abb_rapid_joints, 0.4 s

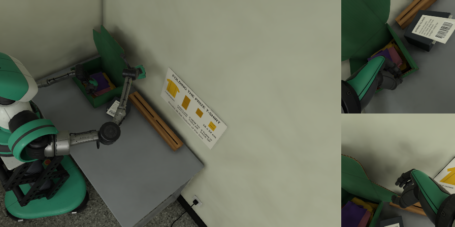R joints 85 27 -70 72 66 -58 59, 669 -34 306, 4 49 -87, 100 -7 0, 33, tips 15 24 124, 21 71 125, 4 73 125, -13 72 122, -27 74 109. L joints 25 14 -26 107 14 -103 29, 456 109 95, -31 0 -95, -95 0 31, 0, tips 16 -40 123, 21 -54 125, 4 -55 125, -13 -55 122, -27 -53 109. Torso joints 312. Base. Camera -49 -825 1534, 48 30 -82, 74 -64 19
T_ROB_R: MoveAbsJ [84.6,27.0,-69.6,72.2,65.8,-58.0,58.6], vmax, fine, tool0;
T_ROB_R: g_MoveTo 33.2;
T_ROB_R: Set_thumb [15.2,23.7,123.9];
T_ROB_R: Set_index [21.0,70.9,125.4];
T_ROB_R: Set_middle [4.0,72.9,125.2];
T_ROB_R: Set_ring [-12.5,72.3,121.7];
T_ROB_R: Set_little [-27.1,73.9,108.9];
T_ROB_L: MoveAbsJ [25.4,13.8,-26.2,106.6,14.1,-102.9,29.2], vmax, fine, tool0;
T_ROB_L: g_MoveTo 0.0;
T_ROB_L: Set_thumb [15.6,-39.7,123.3];
T_ROB_L: Set_index [21.3,-53.5,124.9];
T_ROB_L: Set_middle [3.9,-54.8,124.6];
T_ROB_L: Set_ring [-12.9,-54.9,122.3];
T_ROB_L: Set_little [-27.4,-52.5,109.3];
Set_torso [312.1];
Set_base [0.0,0.0,0.0];

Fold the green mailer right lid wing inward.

T_ROB_R: MoveAbsJ [82.0,24.9,-70.8,70.9,62.9,-55.3,60.3], vmax, fine, tool0;
T_ROB_R: g_MoveTo 30.0;
T_ROB_R: Set_thumb [15.2,25.2,124.4];
T_ROB_R: Set_index [21.0,68.9,124.9];
T_ROB_R: Set_middle [4.0,70.5,124.7];
T_ROB_R: Set_ring [-12.5,70.7,121.7];
T_ROB_R: Set_little [-27.1,72.2,108.9];
T_ROB_L: MoveAbsJ [25.4,13.7,-26.2,106.4,14.1,-102.9,29.3], vmax, fine, tool0;
T_ROB_L: Set_thumb [16.8,-55.6,117.0];
T_ROB_L: Set_index [20.1,-45.6,121.2];
T_ROB_L: Set_middle [4.3,-51.6,123.3];
T_ROB_L: Set_ring [-12.7,-53.5,121.8];
Set_torso [313.1];
Set_base [-0.1,-0.1,0.0];
